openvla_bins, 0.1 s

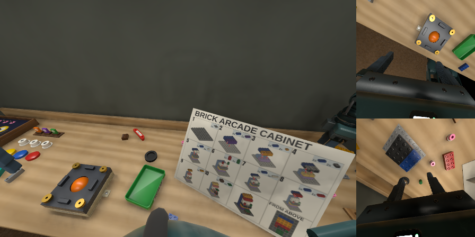R 593 112 495, 0 80 60, -66 45 -60, 58. L -435 115 268, 1 80 60, 99 -9 10, 110. Base. Camera 1354, 0 -80 -59

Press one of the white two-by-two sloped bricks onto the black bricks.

118 125 132 128 150 144 125 128 128 128 128 128 128 255 128 128 128
